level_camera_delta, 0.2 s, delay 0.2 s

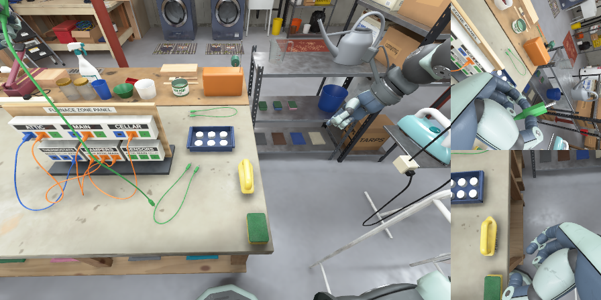R 269 326 374, -76 57 -31, 28 72 64, 20, tips 14 17 91, 14 62 92, 5 37 62, -8 34 55. L -301 71 320, 91 -9 41, 22 -74 -63, 3, tips 13 -28 90, 15 -48 92, 5 -38 53, -8 -36 47. Base. Head -8 49. Camera 677, 0 75 66, 100 0 0

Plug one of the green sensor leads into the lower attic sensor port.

R500500500500500500501t500500500i500500500m500500500r500500501 L498505501498499500497t502495498i501504497m500500500r500500500 B500500500
